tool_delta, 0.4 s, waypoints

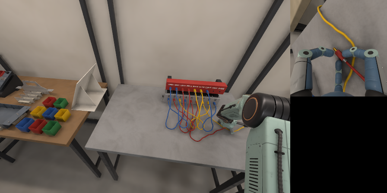R 591 694 491, 57 78 24, -71 62 -32, 26, tips 0 -22 133, 17 8 132, -19 11 132. Base. Camera 1565, 0 66 75, 100 0 0

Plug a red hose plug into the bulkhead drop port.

R504505502501499501488t500508498i493498498m508496497 B500500500
